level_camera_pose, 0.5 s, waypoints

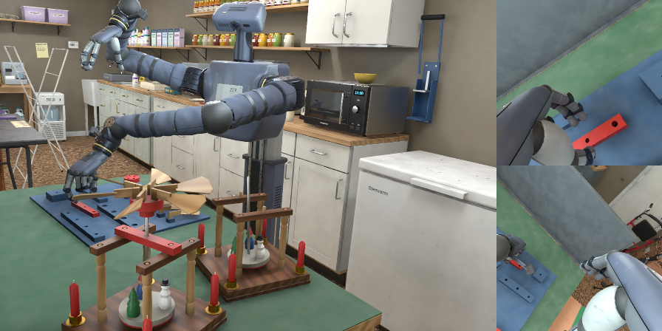R -461 54 1428, 0 100 0, -66 0 -75, 96, tips 15 -12 123, 21 106 124, 4 106 125, -13 107 122, -28 104 102. L -459 416 1189, 0 100 0, 68 0 74, 35, tips 15 -22 125, 24 -72 125, 6 -72 125, -10 -40 66, -21 -40 59. Base. Camera 466, 1 24 97, 100 -5 0
R385513607500600500434500425096t500500500i500500500m500500500r500500500l500500500 L385604547500600500568500574035t500500500i500500500m500500500r500500500l500500500 B500500500

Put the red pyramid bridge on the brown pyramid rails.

R385514607 L385609547500600500567500574035t500499500
